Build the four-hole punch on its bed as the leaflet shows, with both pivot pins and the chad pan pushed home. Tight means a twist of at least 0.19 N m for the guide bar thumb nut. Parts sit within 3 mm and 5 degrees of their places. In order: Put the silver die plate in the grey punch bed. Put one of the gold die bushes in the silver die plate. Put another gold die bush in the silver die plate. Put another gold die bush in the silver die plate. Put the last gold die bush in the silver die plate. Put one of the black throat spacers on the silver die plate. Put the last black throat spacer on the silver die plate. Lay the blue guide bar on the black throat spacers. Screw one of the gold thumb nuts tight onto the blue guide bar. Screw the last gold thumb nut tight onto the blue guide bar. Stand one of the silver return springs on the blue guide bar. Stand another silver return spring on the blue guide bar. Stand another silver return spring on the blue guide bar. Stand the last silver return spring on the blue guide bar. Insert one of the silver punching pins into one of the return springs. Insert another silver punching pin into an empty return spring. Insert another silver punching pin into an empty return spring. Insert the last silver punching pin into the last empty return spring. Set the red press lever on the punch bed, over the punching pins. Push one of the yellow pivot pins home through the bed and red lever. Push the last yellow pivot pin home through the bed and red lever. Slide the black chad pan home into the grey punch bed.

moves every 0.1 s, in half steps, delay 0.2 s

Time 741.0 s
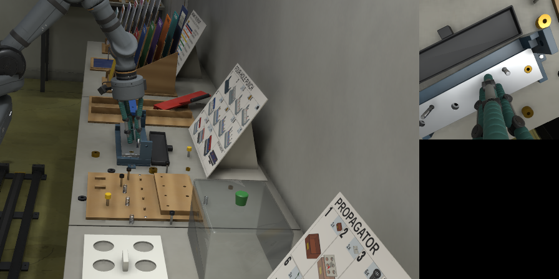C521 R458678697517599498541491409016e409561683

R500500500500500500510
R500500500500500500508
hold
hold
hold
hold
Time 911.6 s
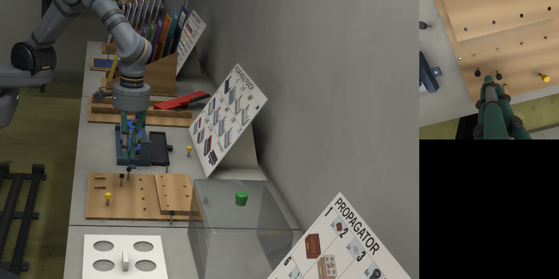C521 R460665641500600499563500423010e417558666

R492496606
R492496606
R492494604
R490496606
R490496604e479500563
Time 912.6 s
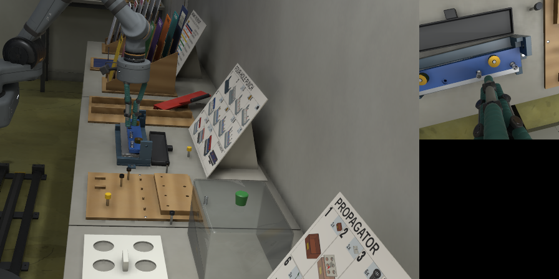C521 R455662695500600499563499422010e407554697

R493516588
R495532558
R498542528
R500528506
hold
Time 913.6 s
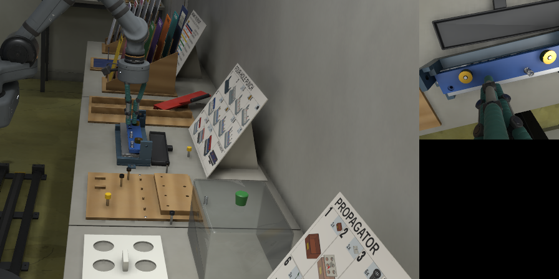C521 R453670717500600500564500423010e408558710

R500514500
R500510500
hold
R500502500
hold
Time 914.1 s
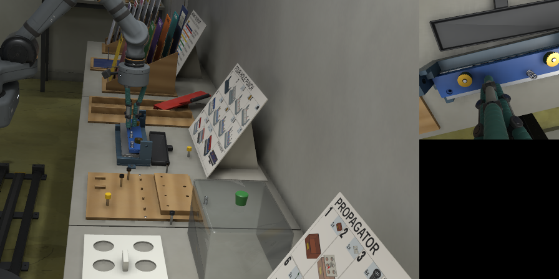C521 R453673717500600500564500423010e409559710

hold
R500500500498500500510
R500500500498500500508
R500500500500500500500
hold
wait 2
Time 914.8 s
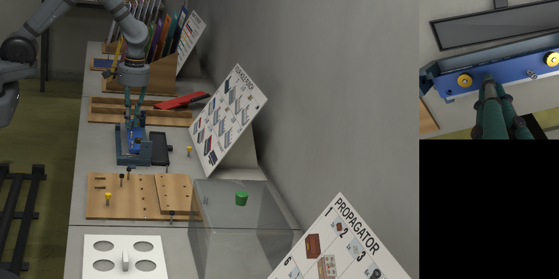C521 R453673717500600499564499423018e409559710

hold
hold
R500478500
R500454500
R498446500
R498454500
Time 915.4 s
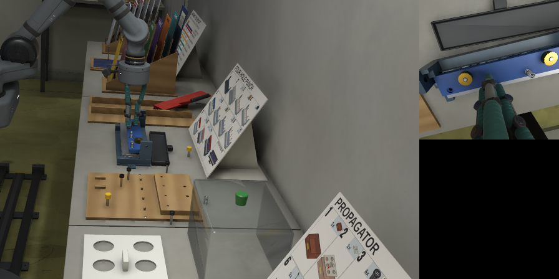C521 R453668717500600499564499423018e407557709

R500474500
hold
hold
hold
B500499500
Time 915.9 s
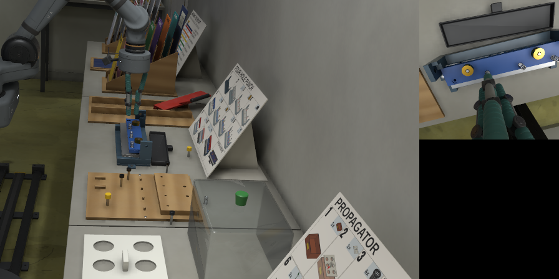C521 R453661717500600499564499423018e404555709

B500493500
B500481500
B500468500
B500456500
B500447500
B500441500
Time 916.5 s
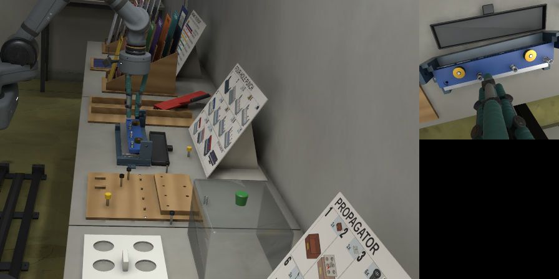C521 R455661707500600499564499423018e406555696

B500439500
B500439500
B500442500
B500449500
B501458500
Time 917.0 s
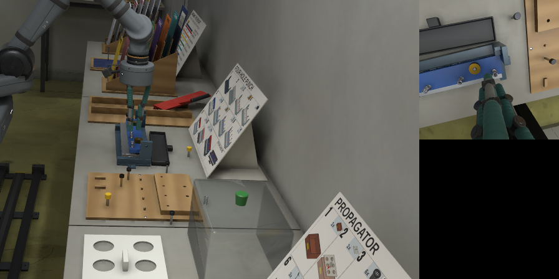C521 R460661678500600499564499423018e410555670

B501470501
B499483501
hold
hold
hold
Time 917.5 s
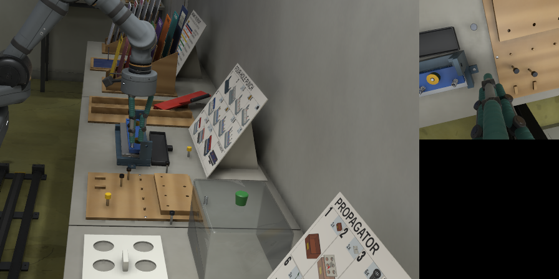C521 R463661658499600500564500423018e414555650

hold
hold
hold
hold
R521506484500500500505
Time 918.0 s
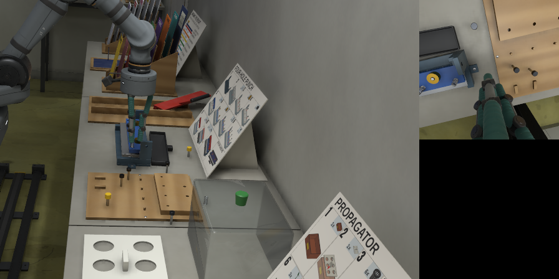C521 R463661658500600499564499423018e414555650

R545510465
R566516451
R579520444
R583520440
R583520438
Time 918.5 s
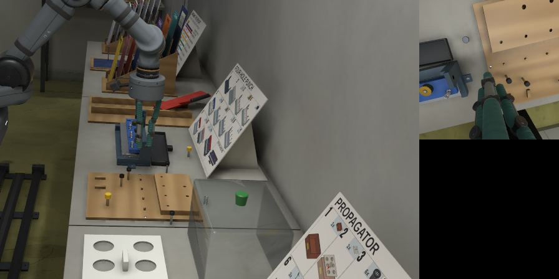C521 R474664650499600499564500423023e426560644

R585520438
R585520438
R585522438
R585522438
R585520438
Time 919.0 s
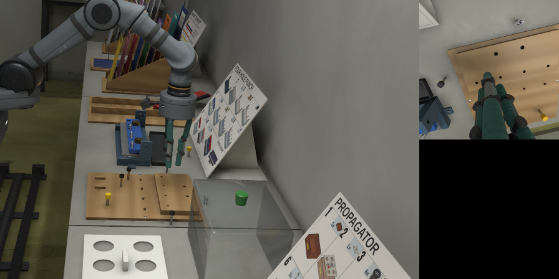C521 R497670634499600499564500423023e445572633

R581520440
R564522453
R542524471
R523514488
R508504497500500498500
